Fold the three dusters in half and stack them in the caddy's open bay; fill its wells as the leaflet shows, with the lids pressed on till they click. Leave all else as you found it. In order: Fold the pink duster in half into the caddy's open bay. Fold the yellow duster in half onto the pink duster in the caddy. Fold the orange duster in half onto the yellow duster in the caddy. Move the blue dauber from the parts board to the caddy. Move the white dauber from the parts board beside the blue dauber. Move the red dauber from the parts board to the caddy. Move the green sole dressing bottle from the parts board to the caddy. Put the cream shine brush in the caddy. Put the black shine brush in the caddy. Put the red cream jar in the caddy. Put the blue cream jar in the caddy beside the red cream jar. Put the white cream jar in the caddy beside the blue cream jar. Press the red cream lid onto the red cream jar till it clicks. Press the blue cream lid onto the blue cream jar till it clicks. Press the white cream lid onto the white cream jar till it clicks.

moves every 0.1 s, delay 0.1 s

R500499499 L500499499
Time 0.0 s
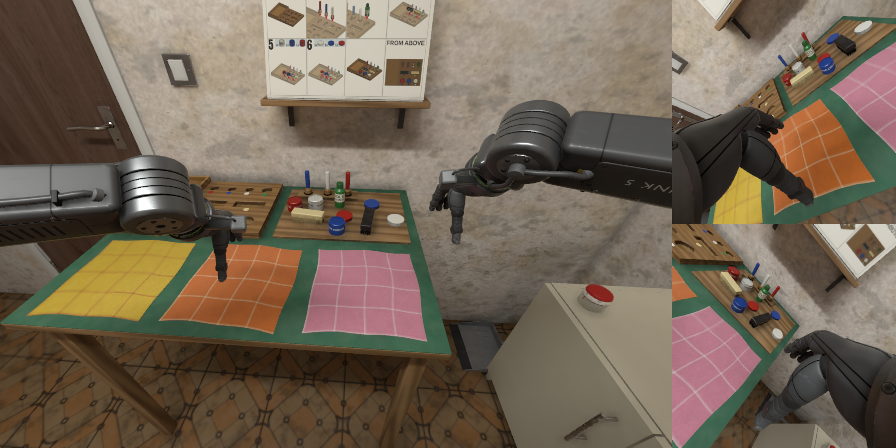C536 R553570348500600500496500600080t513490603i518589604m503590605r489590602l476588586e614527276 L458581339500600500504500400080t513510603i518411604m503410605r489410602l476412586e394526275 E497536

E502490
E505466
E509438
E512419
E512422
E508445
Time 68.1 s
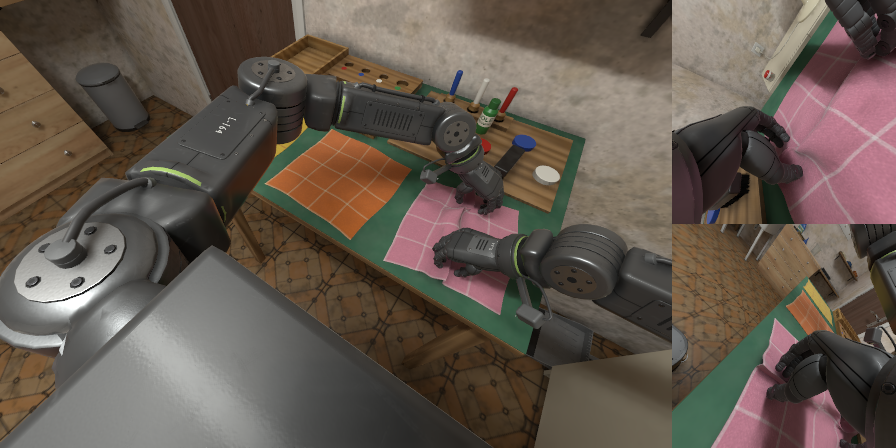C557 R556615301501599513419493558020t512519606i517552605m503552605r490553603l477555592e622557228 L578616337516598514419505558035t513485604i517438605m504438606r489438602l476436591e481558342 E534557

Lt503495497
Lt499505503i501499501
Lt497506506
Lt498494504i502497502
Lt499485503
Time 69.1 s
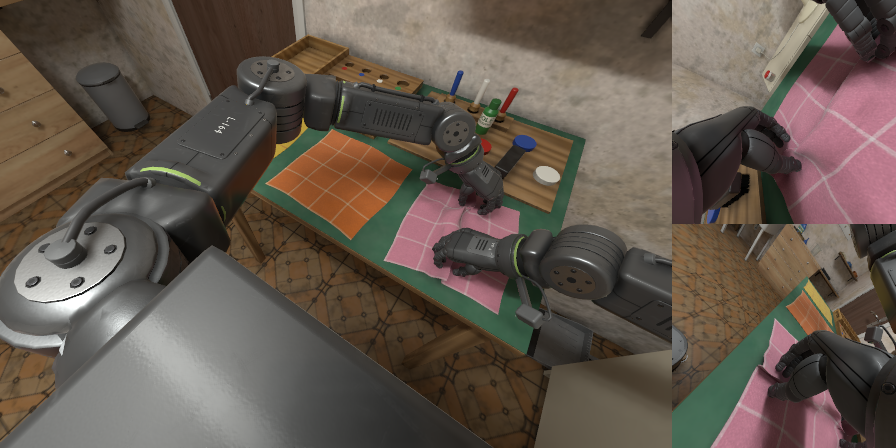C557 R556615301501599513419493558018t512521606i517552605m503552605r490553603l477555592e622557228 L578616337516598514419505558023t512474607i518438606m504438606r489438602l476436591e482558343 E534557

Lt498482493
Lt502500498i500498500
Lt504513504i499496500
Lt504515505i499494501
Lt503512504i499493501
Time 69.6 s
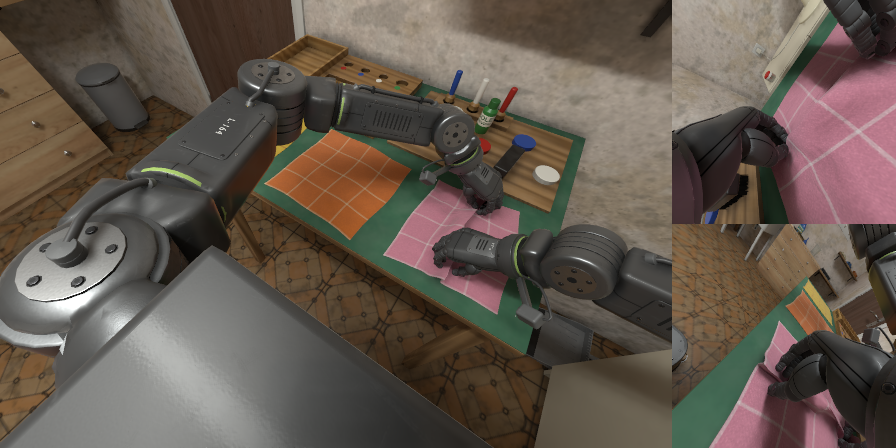C557 R556615301500599513419493558017t513522606i517552605m503552605r490553603l477555592e621557228 L578616336517598513419506558004t511455601i518440605m504438606r489438602l476436591e481559342 E534557

Lt501507502i499492501
Lt500509502i500495501
Lt499513502i501500500
Lt499516503i501503500
Lt499515502i501503499
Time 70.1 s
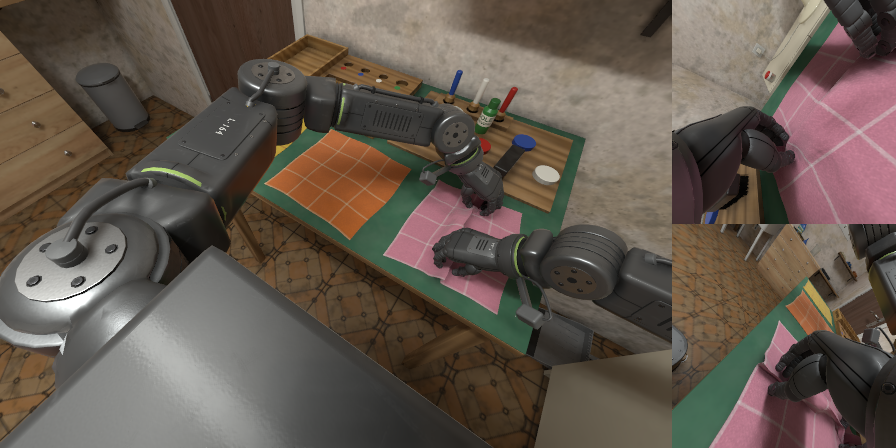C557 R556615301500599513419493558017t513523606i517552605m503552605r490553603l477555592e621557228 L578616336517598513419506558017t513466604i517435606m504438606r489438602l476436591e481559342 E534557

hold
Rt502509499 Lt500509502
Lt501503501i500501500
R498503501 L497502502500500501500t501498501
R498502501499500500500 L498502501501500502500t502494500
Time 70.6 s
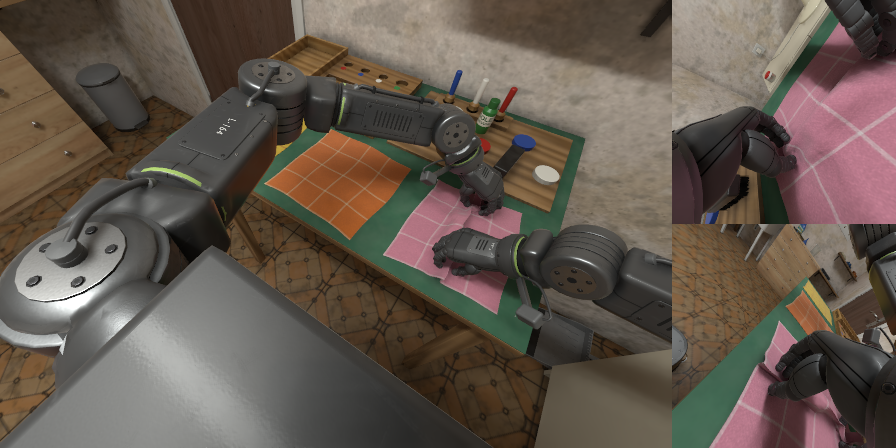C557 R556615301500599513419493558017t512523606i517552605m503552605r490553603l477555592e621557228 L578616336517598513419506558020t512470604i518437605m504438606r489438602l476436591e481558342 E534557

R498501501499500499500 L498502501502500503500t502491499
R498501500499500499500 L499501500502500503500t503491498
R498500500499500499500 L499501499502500503500
Lt501500500
Lt500506502
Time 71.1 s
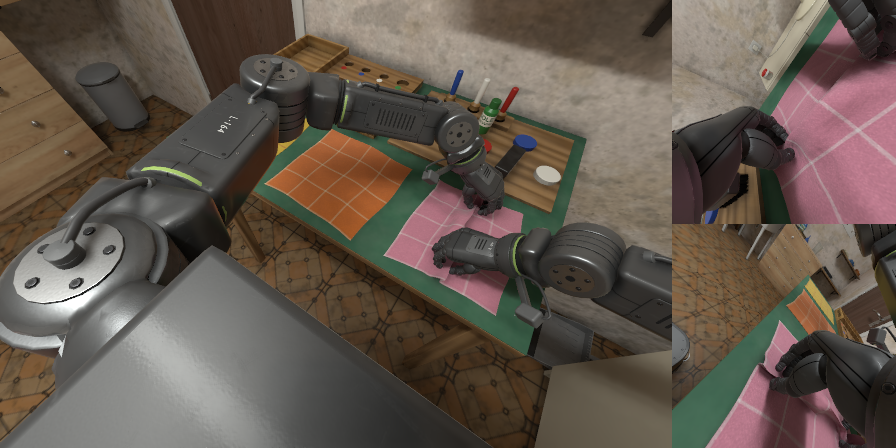C557 R556615301502599511419495559009t514530605i517552605m503552605r490553603l477555592e621556228 L578616336514598516419502558010t515460603i518438605m504438606r489438602l476436591e482557342 E534557

R499500500 Lt499507502i500500501
R499501499 Lt499506501
L499501500
L499501500500500500500t500502500i500499500
R500501500 Li500498500
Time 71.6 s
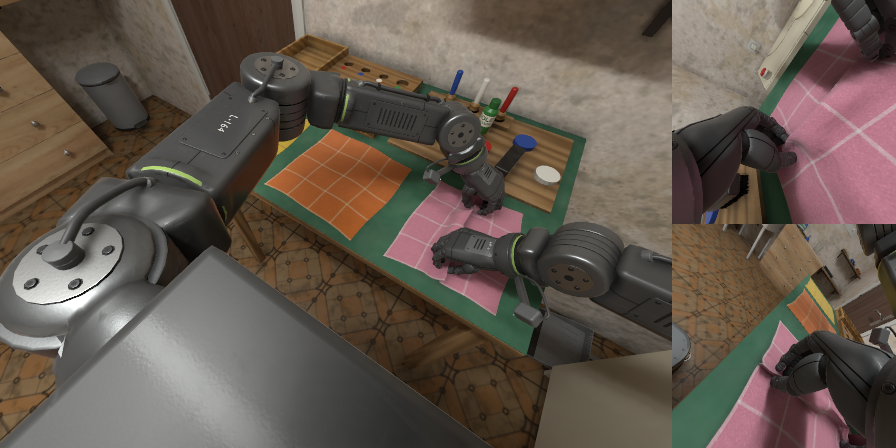C557 R555616301502599511419495559008t514532605i517552605m503552605r490553603l477555592e621557228 L578616336513598516419501558017t514468604i518438606m504438606r489438602l476436591e482557342 E534557

hold
Li500499500
hold
hold
Rt500502499i500491499m500492499r500497500l500497500
